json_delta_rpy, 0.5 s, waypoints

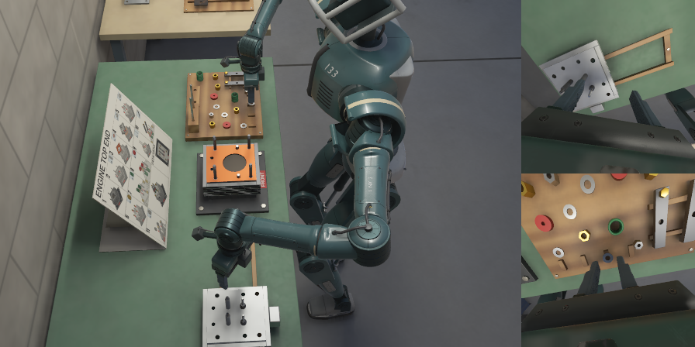R 311 -271 48, 0 0 -100, 0 -100 0, 32. L 387 444 137, 0 -1 -100, -57 -82 1, 81. Base. Camera 367 1119 1382, -4 -62 -79, -100 6 1

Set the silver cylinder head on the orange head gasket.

{"right": {"position": {"x": 0.3, "y": -0.1, "z": 0.2}}, "left": {"position": {"x": 2.2, "y": 74.2, "z": -9.5}, "rotation": {"roll": 0.6, "pitch": 0.2, "yaw": -6.3}}}
